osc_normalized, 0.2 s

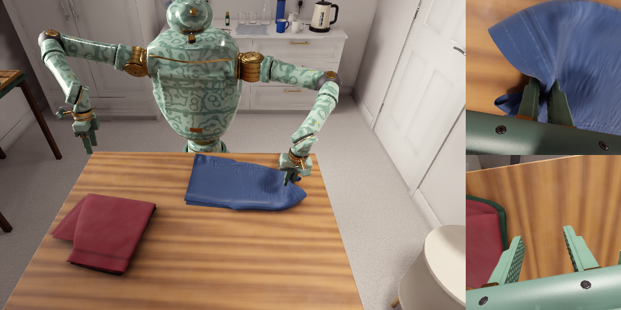R 426 -347 154, 14 0 -99, -97 -20 -14, 51. L 447 411 58, 1 -13 -99, 3 -99 13, 11. Base. Camera 1266 279 866, -76 -7 -64, -10 100 0

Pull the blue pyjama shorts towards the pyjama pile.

[0.000, 0.000, 0.000, 0.000, 0.000, 0.000, 0.08, 0.002, -0.047, 0.097, 0.041, 0.002, 0.001, 0.89, 0.000, 0.000, 0.000]
